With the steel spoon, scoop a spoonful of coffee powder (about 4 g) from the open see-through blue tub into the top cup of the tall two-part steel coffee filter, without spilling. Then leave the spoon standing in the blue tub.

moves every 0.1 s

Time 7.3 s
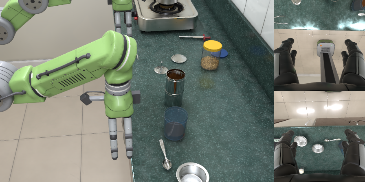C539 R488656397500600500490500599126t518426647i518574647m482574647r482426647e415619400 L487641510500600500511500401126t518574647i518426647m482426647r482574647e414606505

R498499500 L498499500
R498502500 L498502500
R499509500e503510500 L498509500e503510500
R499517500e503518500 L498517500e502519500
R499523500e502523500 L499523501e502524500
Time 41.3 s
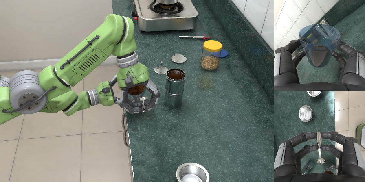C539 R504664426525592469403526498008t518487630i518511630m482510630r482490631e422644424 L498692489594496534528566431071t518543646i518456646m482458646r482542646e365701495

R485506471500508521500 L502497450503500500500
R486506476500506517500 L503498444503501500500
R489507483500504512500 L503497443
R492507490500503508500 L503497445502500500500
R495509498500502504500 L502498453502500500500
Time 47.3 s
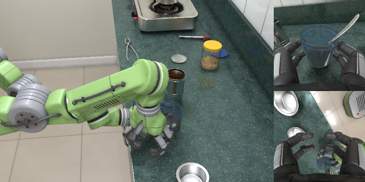C539 R508674400503600505412500547024t518480631i518520631m482520631r482480631e432636400 L528697452595523519517508402071t518543646i518456646m482458646r482542646e398683475

R500497496502503499500 L507506501494501501500
R498499499 L505509502496501500500
L505509501497501500500
L504511501497500500500
L503508501498500500500
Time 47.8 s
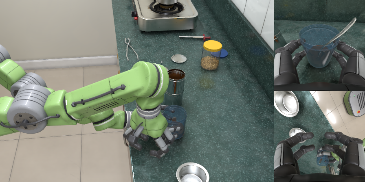C539 R508674399503600506413500549024t518480631i518520631m482520631r482480631e432636399 L532703452595525516517501401071t518543646i518456646m482458646r482542646e402682475

L501508501
L501504501499501500500
hold
hold
hold
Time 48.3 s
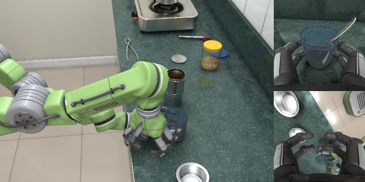C539 R508673399503600506413500548024t518480631i518520631m482520631r482480631e432636399 L533704452595526515516500401071t519543646i518456646m482458646r482542646e403681475

hold
hold
hold
R498499502
hold
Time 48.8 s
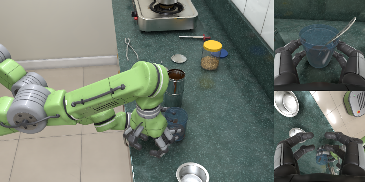C539 R508674399503600506413500548024t518480631i518520631m482520631r482480631e432636399 L533704452595526515516500401071t519543646i518456646m482458646r482542646e403681475

hold
hold
hold
L498500501t500482498i500527496m500527495r500473495
Lt500495501i500512501m500511501r500488501
